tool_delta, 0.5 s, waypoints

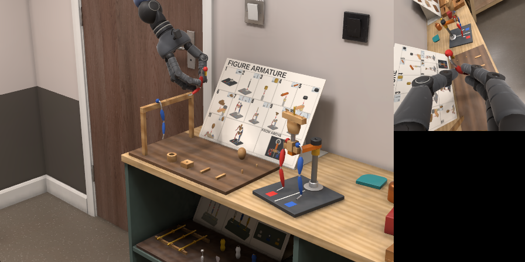R -2 546 1901, 56 74 -36, -80 39 -45, 10, tips 0 -14 176, 15 12 178, -15 24 179. Base. Camera 825, 0 35 94, 100 1 0

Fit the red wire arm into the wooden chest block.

R638451630493502509490t500504499i500493497m500500501 B500500500
